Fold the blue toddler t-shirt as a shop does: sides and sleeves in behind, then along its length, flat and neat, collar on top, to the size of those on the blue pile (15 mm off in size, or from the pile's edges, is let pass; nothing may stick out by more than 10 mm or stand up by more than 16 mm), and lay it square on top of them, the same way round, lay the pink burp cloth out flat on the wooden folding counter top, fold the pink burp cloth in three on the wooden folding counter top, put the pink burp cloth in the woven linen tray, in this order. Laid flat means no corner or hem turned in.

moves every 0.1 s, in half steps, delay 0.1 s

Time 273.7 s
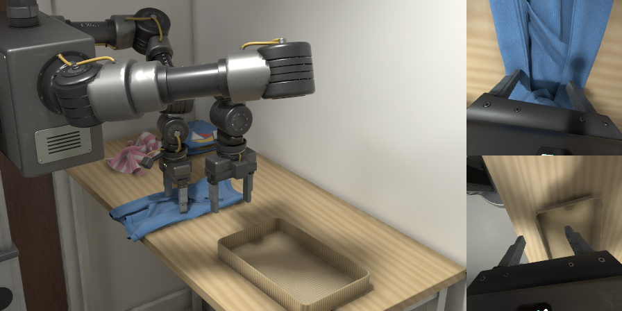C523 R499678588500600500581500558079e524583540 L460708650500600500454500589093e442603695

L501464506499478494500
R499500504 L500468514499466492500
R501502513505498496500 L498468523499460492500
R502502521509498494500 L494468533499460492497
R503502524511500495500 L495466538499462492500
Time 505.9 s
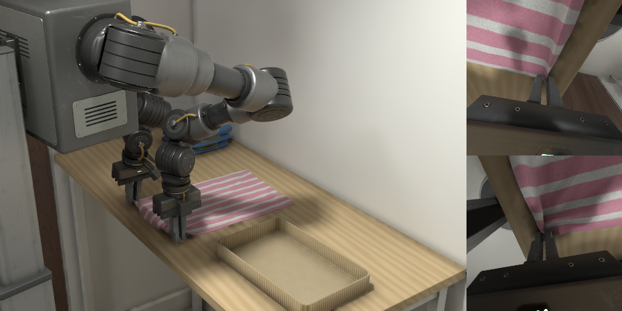C523 R466712607500600500581500558009e519614596 L429711657486597520419500442011e431607691

R495502497 L495502497
R493500495500500500506 L495502497500500500505
R493502495 L494502498
R493502495499500502505 L494504498499500502505
R495502497 L495504497
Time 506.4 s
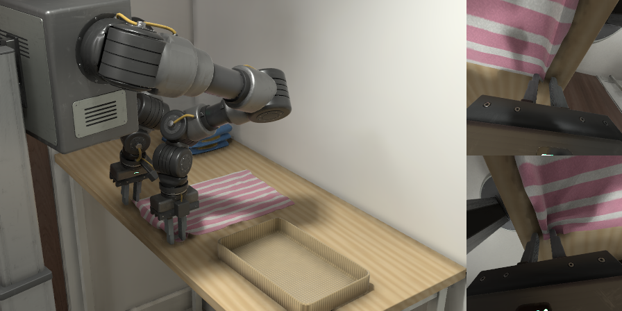C523 R464712606500600501581499558022e518614597 L428712656487597520419500442022e431608691

R495502497500500500505 L495502497500500500506
R495502497 L493502495
R493502495500500500506 L492502497500500500505
R493500495 L493502495
R495502497 L495502497
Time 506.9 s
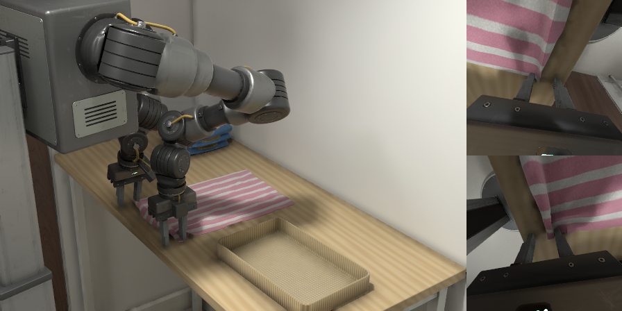C523 R463712605500600501581499558038e517615597 L426712656487597520419500442038e431609691

R497502498 L497502498
hold
L497504500
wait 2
R498502499 L499502502
R498502496
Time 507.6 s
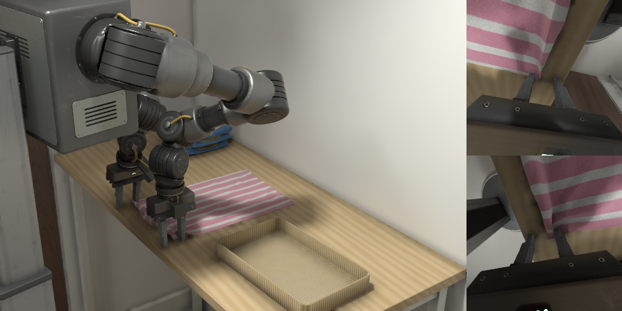C523 R462712605500600501581499558038e517616597 L426712655487597520419501442038e431609690

R495500494 L502502501
R493502493 L505502503
R493502493 L505502506
R493500493 L505502506
R493502493 L507502505
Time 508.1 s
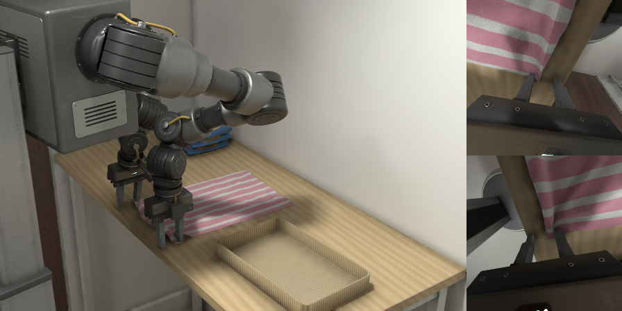C523 R461712603500600501581499558038e516616597 L427712656486597520419500442038e431609691

R493502493 L505502503
L503504502
hold
hold
hold
R501494498 L500494503
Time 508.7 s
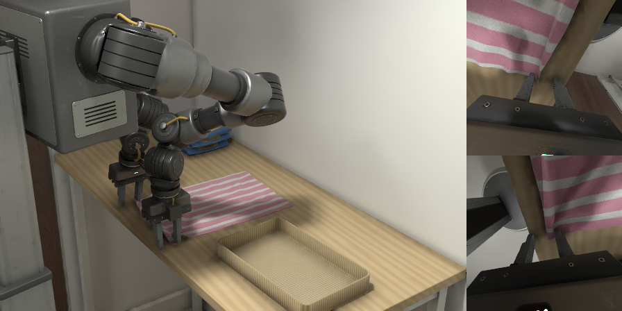C523 R460712602500600501581499558038e515617598 L427712656486597520419500442038e430608691

R501484498 L500486503
R500474500 L502476501
R499468502 L501470498
R499466502 L501466498
R500466500 L500466500
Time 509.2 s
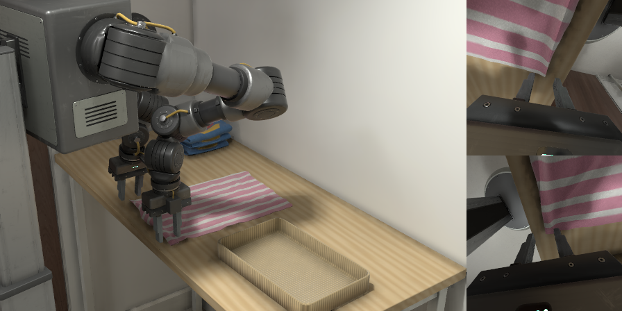C523 R460707602500600501581500558038e516614599 L427707656486597519419500442038e431605692

R501472498 L500470500
R500478500 L500478500
R500488500 L500488500
hold
hold
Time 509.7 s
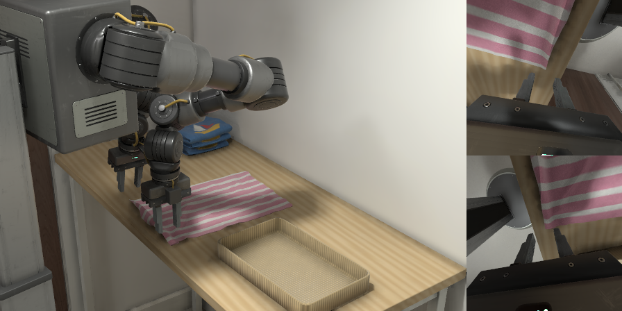C523 R460701602500600500581500558038e516609601 L428701656486597519419500442038e432600693

R500500500
hold
R504502505 L504502501498500499500
R512504514 L512504504495500497500
R524506522 L523506506490498493500
R531508529 L532508510489498492500
R533510533 L535510513489500492500
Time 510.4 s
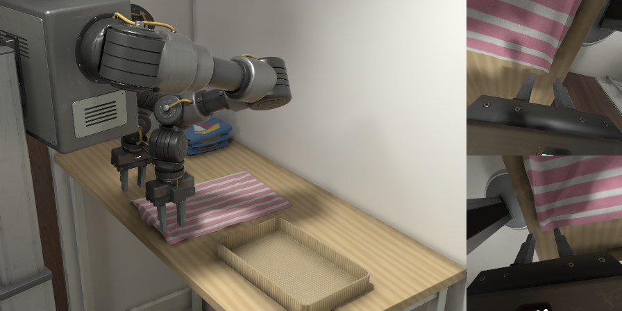C523 R463702605500600500581500558038e518609600 L431702657489598515419500441038e430600695

R535510534e518488488 L534512511489500492500
R532512530500500500500e514490490 L531514508489500492500
R526512526 L527514507489500492500
R519514518 L520514507490500493500
R512516514 L515516506493500495500
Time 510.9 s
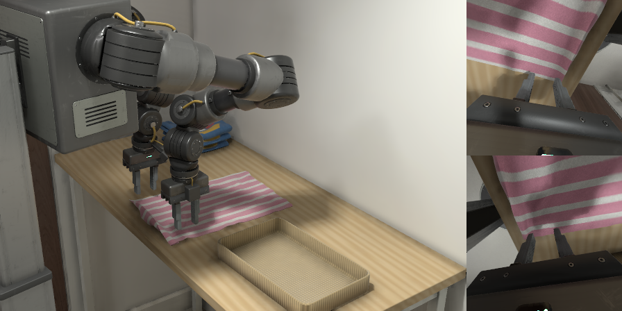C523 R471705613500600500581500558038e522607597 L439705660496600505419500441038e423601701

R509518509 L510518503495500497500
R507520507 L508520503496500495500
R507520505 L506520502496500495500
R504518505 L505518503497500498500e493508503
R500512503 L503512502497500498500
